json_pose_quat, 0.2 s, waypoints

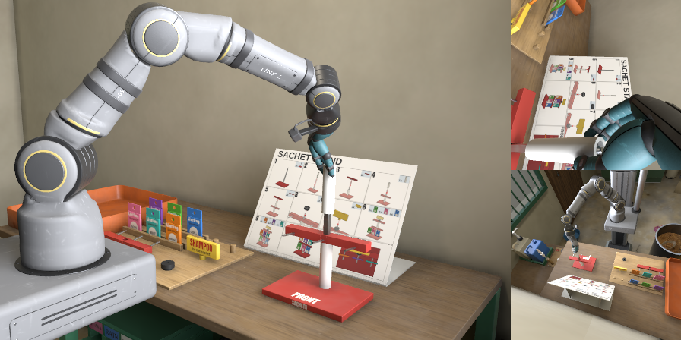R 552 -211 281, 31 -23 -92, 62 78 1, 20, tips 13 22 105, 18 54 106, 4 55 105. Base. Camera -361 -738 481, 77 61 -19, 62 -78 1
{"arm": {"position": [0.552, -0.211, 0.281], "rotation": [0.187, 0.326, 0.925, -0.058], "gripper": 0.020, "thumb": [0.013, 0.022, 0.105], "index": [0.018, 0.054, 0.106], "middle": [0.004, 0.055, 0.105]}, "base": [0.000, 0.000, 0.000]}

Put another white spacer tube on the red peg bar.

{"arm": {"position": [0.552, -0.211, 0.247], "rotation": [0.187, 0.326, 0.925, -0.059], "gripper": 0.005, "thumb": [0.014, 0.036, 0.100], "index": [0.017, 0.045, 0.103], "middle": [0.004, 0.049, 0.103]}}
